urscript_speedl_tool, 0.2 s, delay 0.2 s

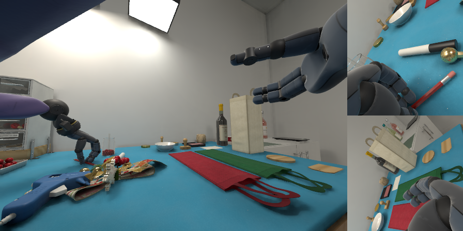R 136 -80 196, -64 7 77, 72 40 57, 83, tips 17 -11 104, 26 92 107, 7 92 107. L -330 128 449, -1 100 -2, -46 -2 -89, 7, tips 17 -28 106, 26 -51 107, 7 -51 107. Camera 144, 0 -8 100, 100 0 0

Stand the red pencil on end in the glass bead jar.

speedl(in_tool([0.000, 0.000, 0.000, 0.00, 0.00, 0.00]), a=5) # right
rq_move(0) # right
set_thumb([0.000, 0.000, 0.000]) # right
set_index([0.000, 0.000, 0.000]) # right
set_middle([0.000, 0.000, 0.000]) # right
speedl(in_tool([0.084, 0.003, -0.001, 0.00, 0.00, 0.00]), a=5) # left
rq_move(216) # left
set_thumb([0.000, 0.000, 0.000]) # left
set_index([0.000, 0.000, 0.000]) # left
set_middle([0.000, 0.000, 0.000]) # left
